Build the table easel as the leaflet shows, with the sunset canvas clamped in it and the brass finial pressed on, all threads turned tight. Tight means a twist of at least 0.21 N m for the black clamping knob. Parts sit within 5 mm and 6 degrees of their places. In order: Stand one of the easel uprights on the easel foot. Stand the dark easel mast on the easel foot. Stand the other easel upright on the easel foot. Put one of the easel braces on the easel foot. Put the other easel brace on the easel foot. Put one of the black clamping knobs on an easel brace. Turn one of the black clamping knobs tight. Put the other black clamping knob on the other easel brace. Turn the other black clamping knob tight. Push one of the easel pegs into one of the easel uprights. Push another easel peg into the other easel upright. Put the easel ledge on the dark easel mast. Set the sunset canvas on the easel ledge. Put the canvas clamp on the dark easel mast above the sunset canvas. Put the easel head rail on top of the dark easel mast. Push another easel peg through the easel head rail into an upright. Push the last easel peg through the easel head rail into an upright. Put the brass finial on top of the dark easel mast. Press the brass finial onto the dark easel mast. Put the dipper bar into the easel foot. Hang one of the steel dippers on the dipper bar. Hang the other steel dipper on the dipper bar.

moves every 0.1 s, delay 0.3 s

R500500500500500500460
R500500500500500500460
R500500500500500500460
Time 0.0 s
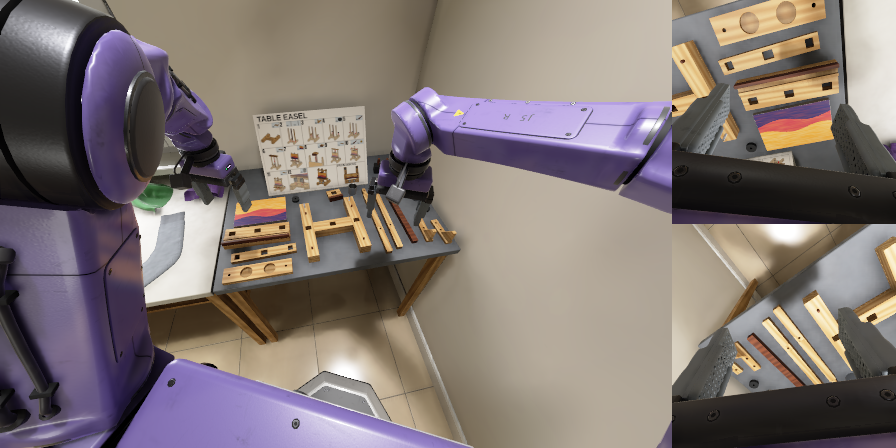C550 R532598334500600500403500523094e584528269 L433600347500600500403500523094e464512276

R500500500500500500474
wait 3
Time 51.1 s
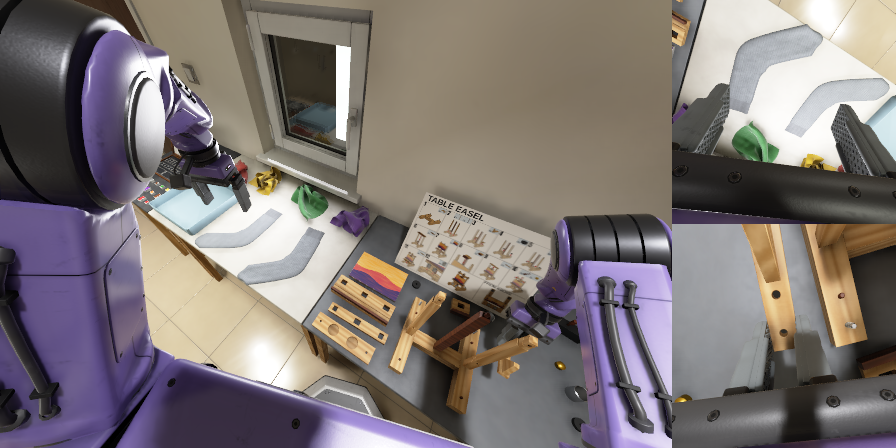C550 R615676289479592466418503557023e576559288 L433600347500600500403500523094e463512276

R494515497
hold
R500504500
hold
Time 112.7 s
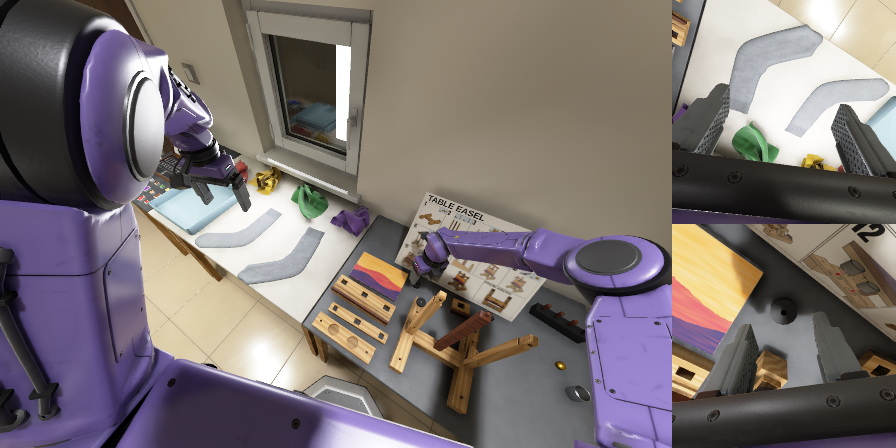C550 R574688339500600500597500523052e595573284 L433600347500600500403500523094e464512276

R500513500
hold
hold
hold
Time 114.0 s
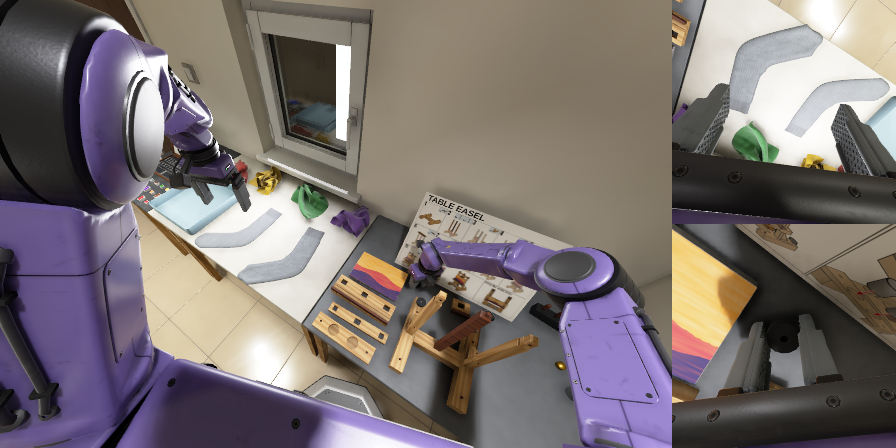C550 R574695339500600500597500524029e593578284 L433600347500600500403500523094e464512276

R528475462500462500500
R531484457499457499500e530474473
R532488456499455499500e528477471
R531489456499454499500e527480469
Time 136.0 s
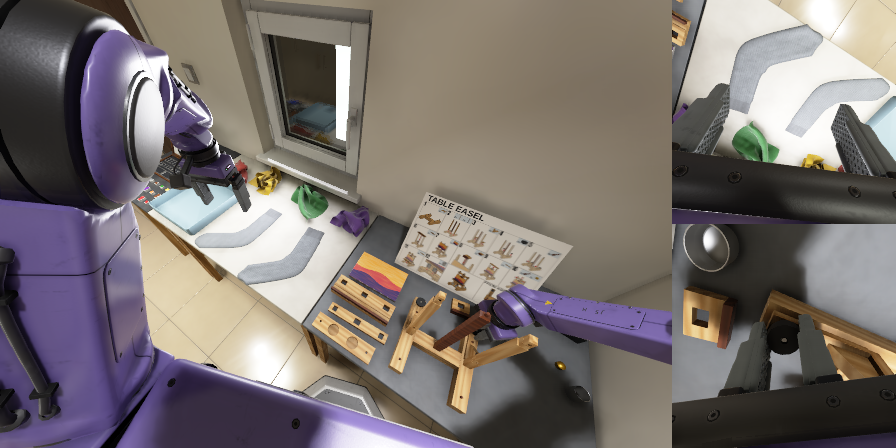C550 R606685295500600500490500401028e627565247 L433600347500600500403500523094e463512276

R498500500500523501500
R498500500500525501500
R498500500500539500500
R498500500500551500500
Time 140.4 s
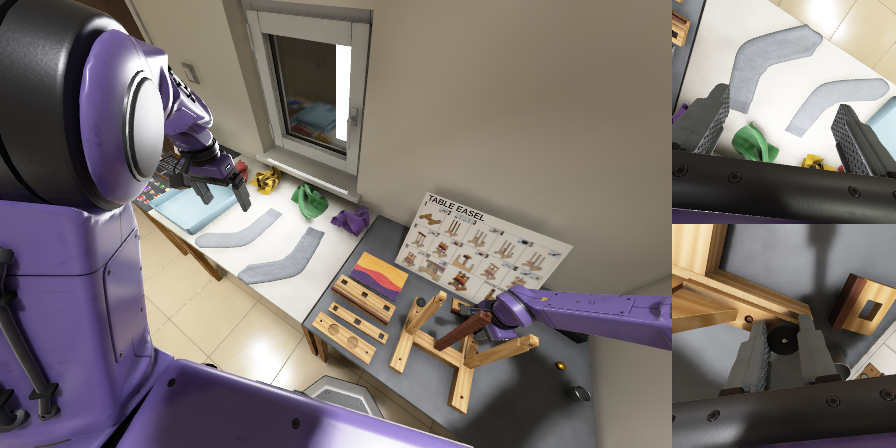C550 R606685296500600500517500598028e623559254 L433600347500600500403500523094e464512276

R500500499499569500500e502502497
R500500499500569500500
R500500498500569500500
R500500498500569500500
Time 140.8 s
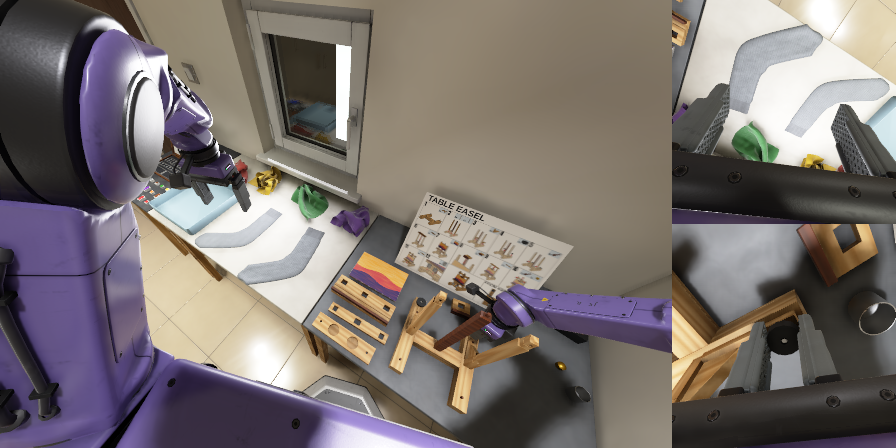C550 R606685296500600500587500549028e624560253 L433600347500600500403500523094e464512276

R499500498500570501500e503504496
R499500498500570501500
R499500499500569500500
R499500499499569500500
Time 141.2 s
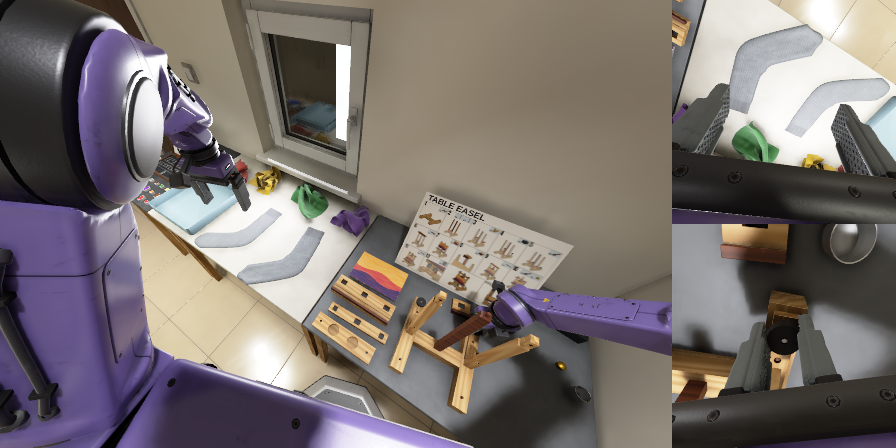C550 R606685296500600500593500463028e625561251 L433600347500600500403500523094e464512275

R499500499499569500500
R499500499499569501500
R499500499499569501500
R499500499499569501500
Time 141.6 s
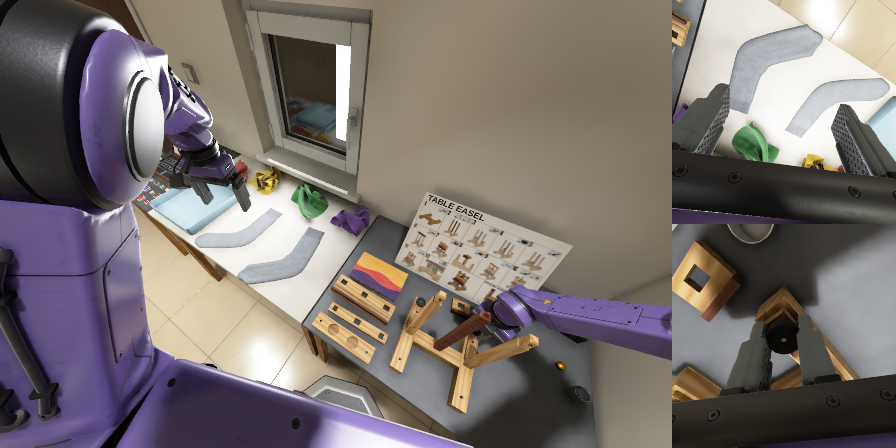C550 R606685296500600500530500405027e626563249 L433600347500600500403500523094e464512276

R499500500499569500500
R499500500500565501500e503505494
R499500500500545501500
hold
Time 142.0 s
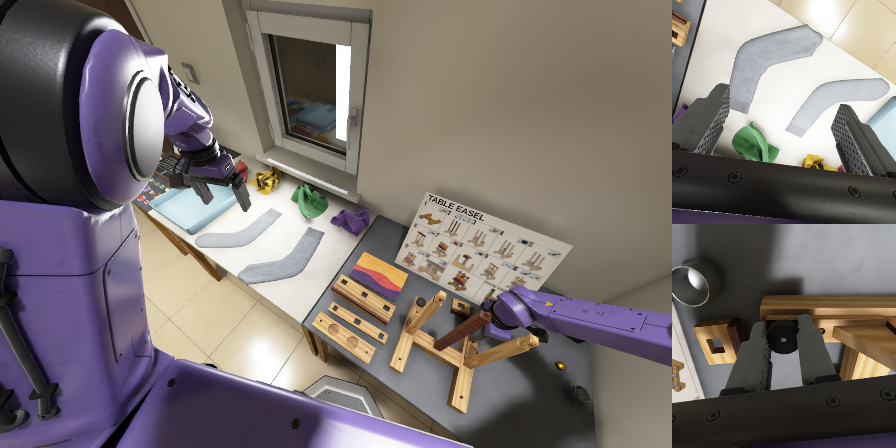C550 R606685295500600500436500423027e628566246 L433600347500600500403500523094e464512276

hold
R499500500500501501500
hold
hold
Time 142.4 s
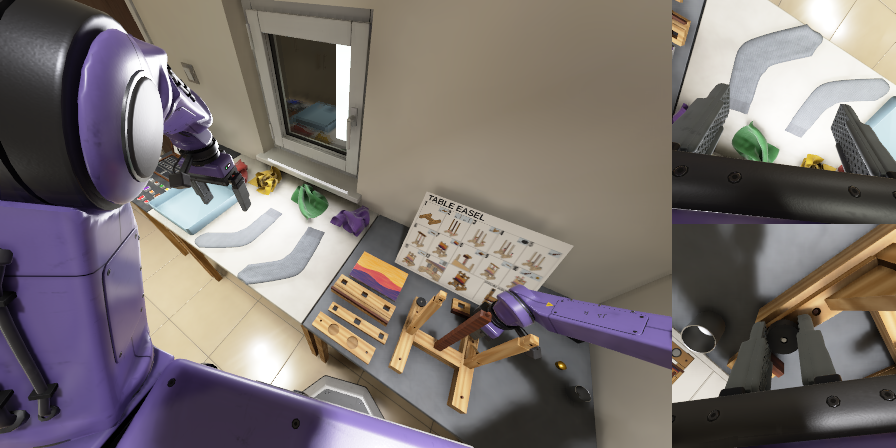C550 R606685295500600500417500444027e628566245 L433600347500600500403500523094e464512276

R498500500500475501512
R498500500500450501500
R499500500500434500500
R500500500500431500500
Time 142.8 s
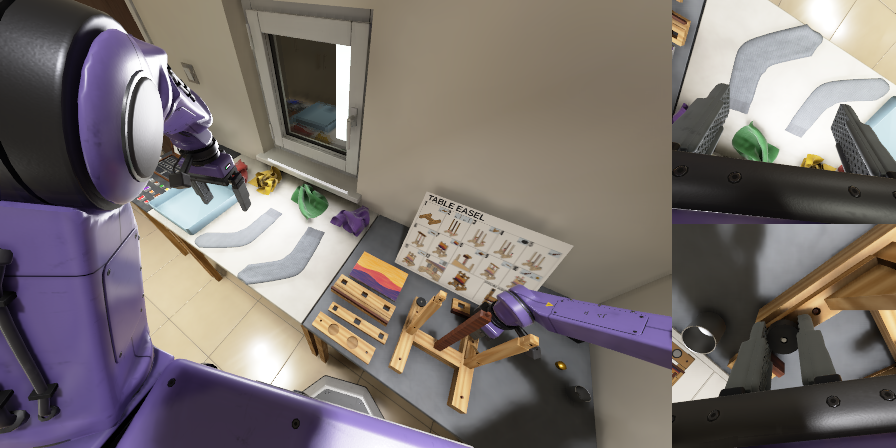C550 R606685295500600500421500438039e628566246 L433600347500600500403500523094e464512276

R500500500500430500500
R500500500500430500500
R500500499500431500500e495492508
R500499500500431500500
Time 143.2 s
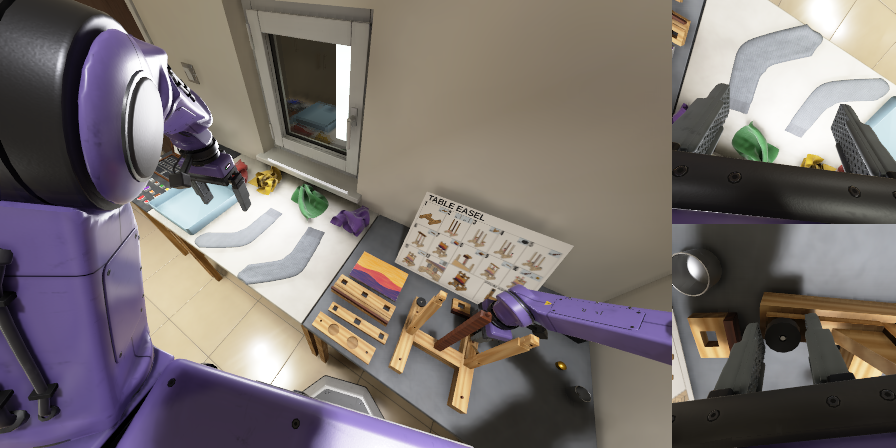C550 R606685295500600500496500400039e627564248 L433600347500600500403500523094e464512276

R500499500500431500500
R500500500501430500500
R500500499501430500500
R500500500500430500500
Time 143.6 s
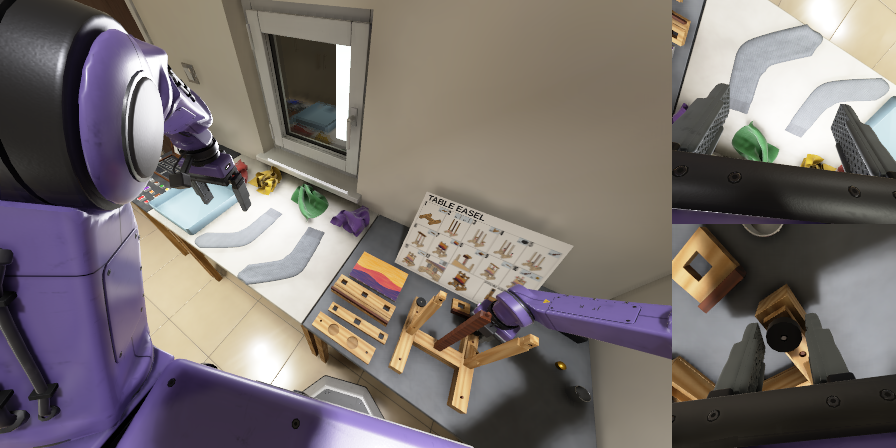C550 R606685295500600500575500434039e625562251 L433600347500600500403500523094e464512276

R500500500500431500500
R500500500500431500500e496495506
R500500500500431500500
R500499500500430500500
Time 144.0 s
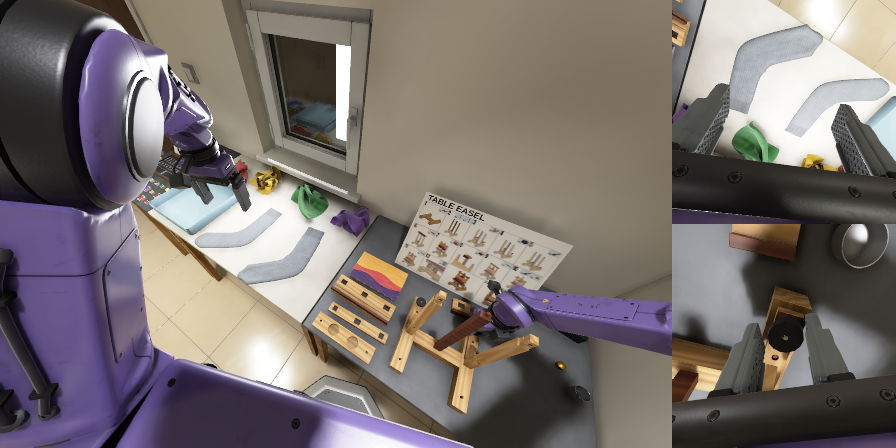C550 R606685295500600500596500528039e624560253 L433600347500600500403500523094e464512276

R500500500500431500500
R500500500500431500500
R500500500500431500500
R500500500500430500500
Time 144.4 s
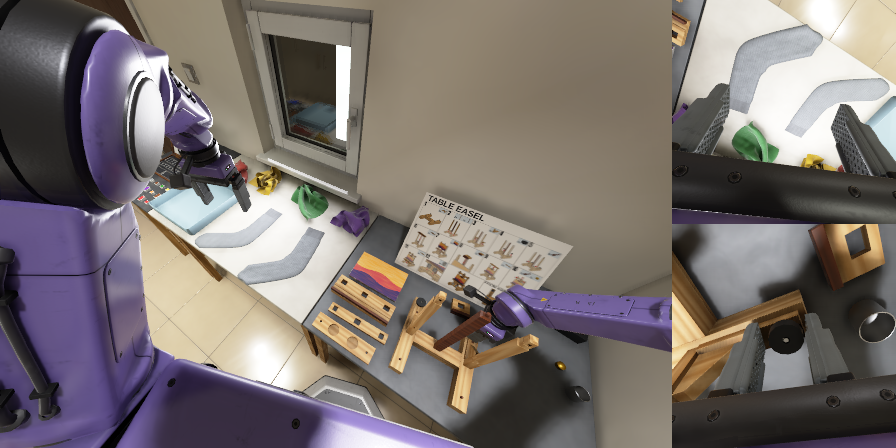C550 R606685295500600500548500588039e623559254 L433600347500600500403500523094e464512276

R500500500500430500500
R500500500500434500500
R500500500500455500500
hold
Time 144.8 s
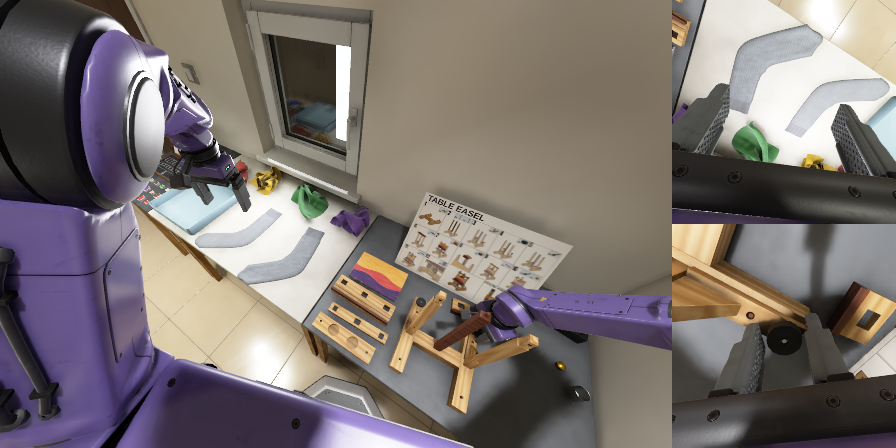C550 R606686295500600500462500592039e622559255 L433600347500600500403500523094e464512276

hold
hold
R500500500500522500461e499499501
R501500499500541500500
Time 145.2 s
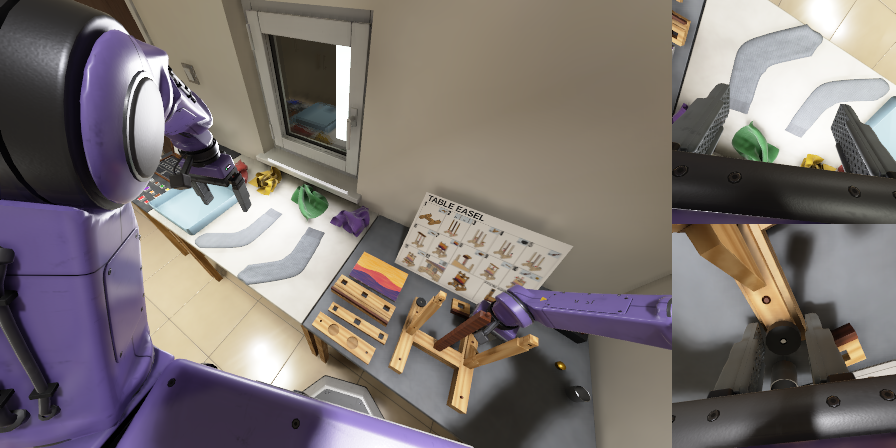C550 R606686295500600500429500570039e622559255 L433600347500600500403500523094e464512276

R500499500500547500500
R501499499500539500500
R501499499500533500500
R501499499500530500500e499499501
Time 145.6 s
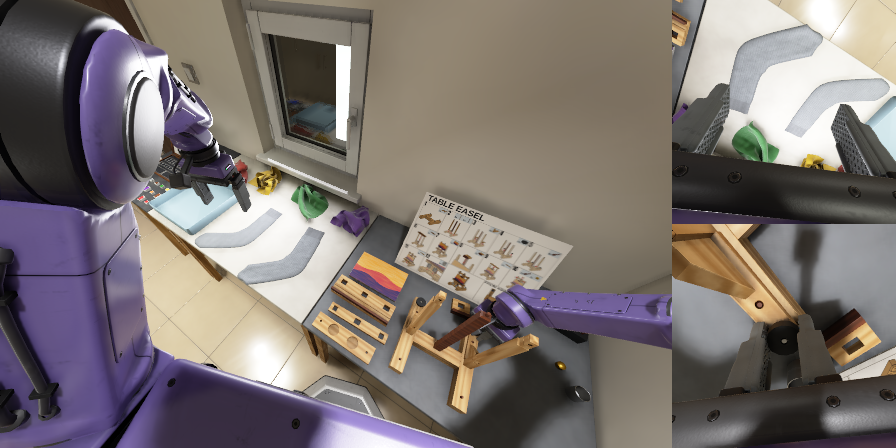C550 R606685295500600500461500592027e622559255 L433600347500600500403500523094e464512276

R500499500500530500500
R500499500500530500500
R500499500500530500500
R500499500500530500500
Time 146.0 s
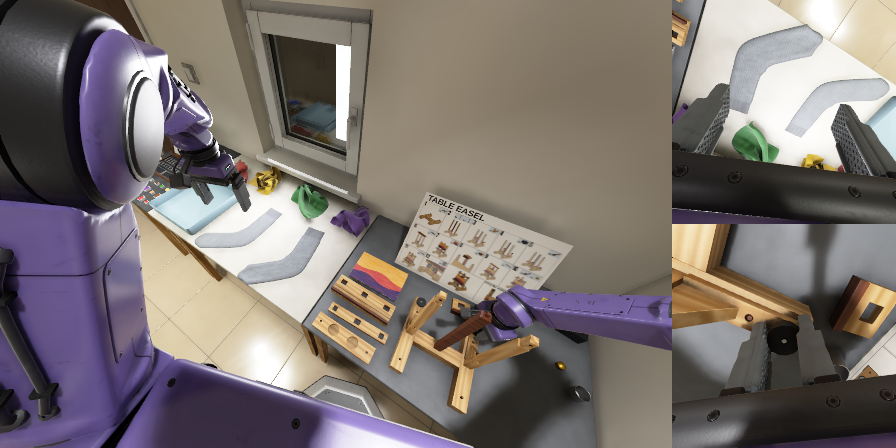C550 R606685295500600500501500600027e622558255 L433600347500600500403500523094e464512276

R500499500500530500500
R500499500500530500500
R500499500500530500500
R500499499500530500500
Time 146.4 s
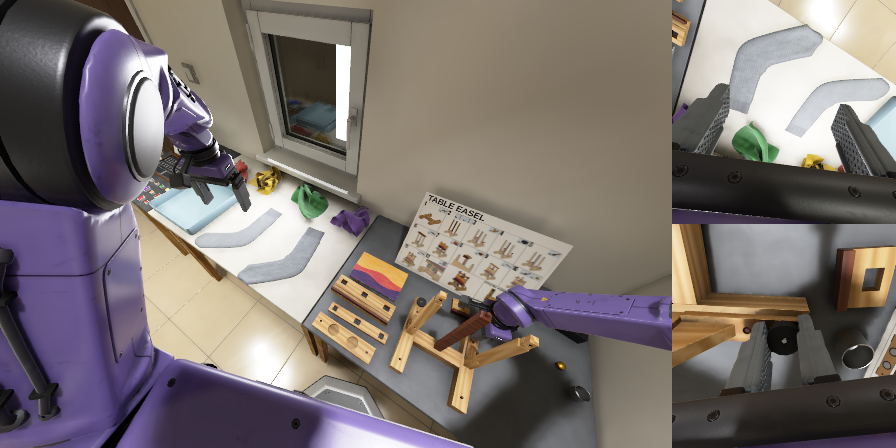C550 R606685295500600500539500592027e622559254 L433600347500600500403500523094e464512276

R500499499500530500500
R500499499500530500500e500500500
R499499500500530500500
R499499500500529500500
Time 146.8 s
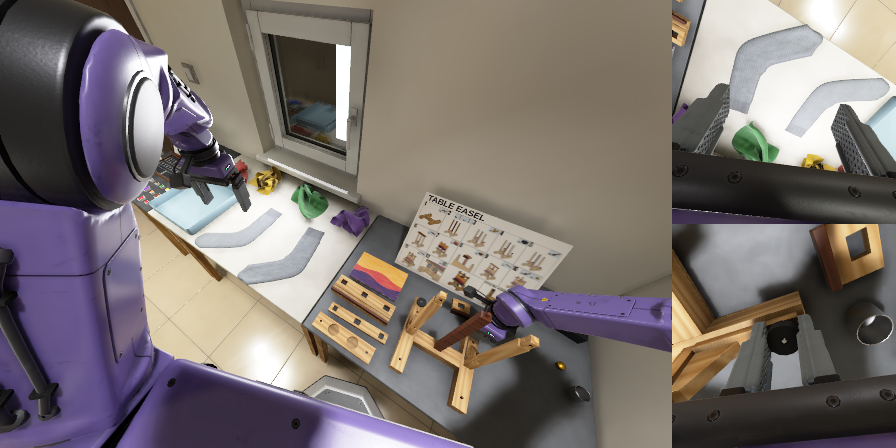C550 R606685295500600500571500571027e623560253 L433600347500600500403500523094e464512276

R500500500500498500500
hold
hold
hold
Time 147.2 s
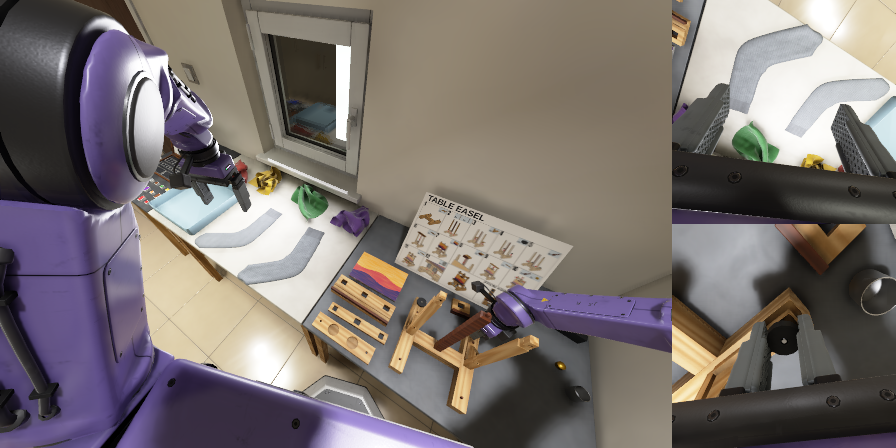C550 R606686295500600500588500548027e623560253 L433600347500600500403500523094e463512276

hold
R500500500500506500500
R500500500500513500500
R500500500500518500500
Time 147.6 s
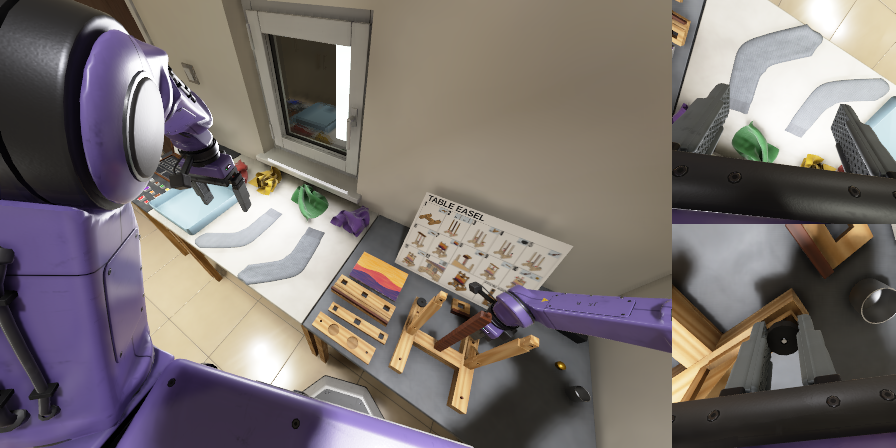C550 R606686295500600500582500557027e623560254 L433600347500600500403500523094e464512276

R500500500500519500500
R500500500500513500500
R499500500500507500500
hold
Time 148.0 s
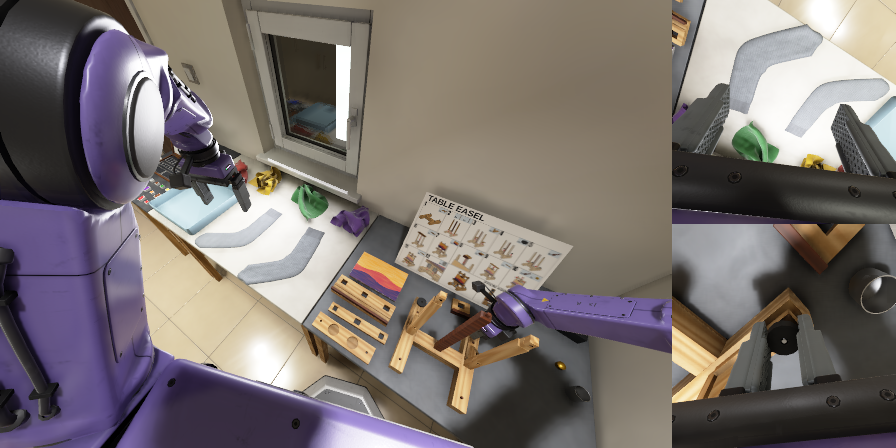C550 R606686295500600500591500542027e623560253 L433600347500600500403500523094e464512276

hold
hold
R499500500500501500512 L513507502500507498460
R500497500 L529516504499514495460
